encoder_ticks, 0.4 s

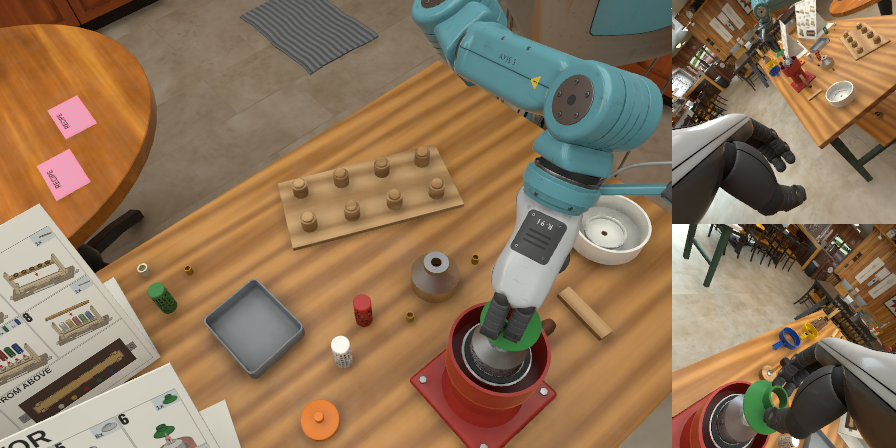R joints 80 38 -48 60 30 -89 54, 654 -448 268, -1 0 -100, 68 -74 -1, 23, tips 15 28 124, 24 66 125, 7 66 125. L joints 102 66 -79 104 110 -71 -22, 475 262 336, 0 0 -100, -50 87 0, 28, tips 15 -26 124, 24 -68 125, 6 -68 125. Torso joints 316. Base. Camera 863 -625 788, -57 2 -82, 17 98 -10
2962,2485,1507,2732,2394,1032,2659,23,15,28,124,24,66,125,7,66,125,3214,2801,1152,3228,3298,1242,1801,28,15,-26,124,24,-68,125,6,-68,125,316,0,0,2048

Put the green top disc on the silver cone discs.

2939,2490,1509,2741,2391,1047,2671,9,15,34,122,23,62,124,7,63,124,3213,2800,1152,3228,3298,1242,1801,28,15,-26,124,24,-68,125,6,-68,125,316,0,0,2048
